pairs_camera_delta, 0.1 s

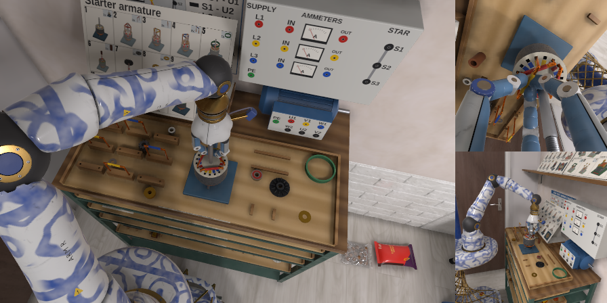R -38 -3 741, -4 51 86, -21 83 -51, 0, tips 0 -13 145, 5 2 146, -5 2 146. Base. Camera 797, 4 -48 -87

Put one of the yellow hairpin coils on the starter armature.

position x=+0 y=+2 z=+5 rotation rx=-0.1 ry=+0.0 rz=-0.1 grip=+2 thumb thumb_x=+0 thumb_y=+9 thumb_z=-4 index index_x=-14 index_y=-7 index_z=-9 middle middle_x=+14 middle_y=-7 middle_z=-9 | base forward=+0 left=+0 turn_left=+0.0
